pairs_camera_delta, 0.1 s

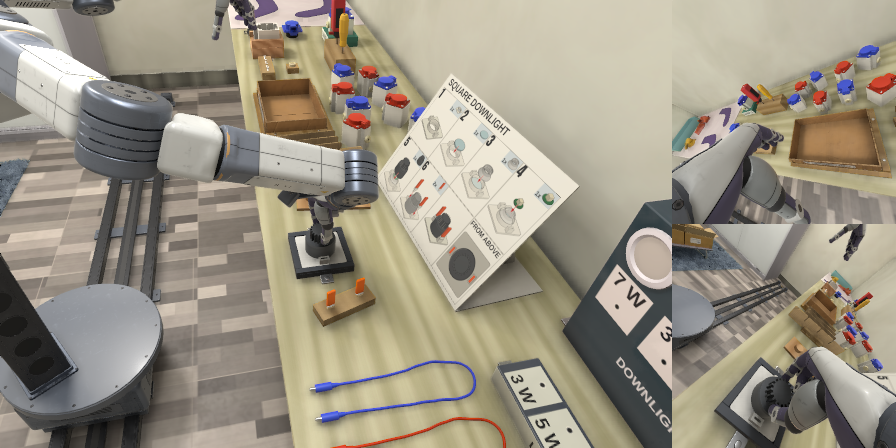R -30 11 883, -4 74 67, -35 -64 69, 21, tips 15 22 124, 15 72 125, 7 44 70, -9 40 62, -21 40 56. L -259 -496 1156, -5 74 67, -68 46 -56, 96, tips 15 12 123, 21 -106 124, 4 -106 125, -13 -107 122, -28 -104 102. Base. Camera 1468, 4 -74 -67

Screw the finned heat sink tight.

R: position x=+0 y=+1 z=+1 rotation rx=-0.6 ry=+10.8 rz=+9.7 grip=-15 thumb thumb_x=+1 thumb_y=+20 thumb_z=-5 index index_x=+3 index_y=-21 index_z=-5 middle middle_x=+0 middle_y=+0 middle_z=-3 ring ring_x=+0 ring_y=+0 ring_z=-1 little little_x=+0 little_y=+0 little_z=-2 | L: position x=+0 y=+0 z=+0
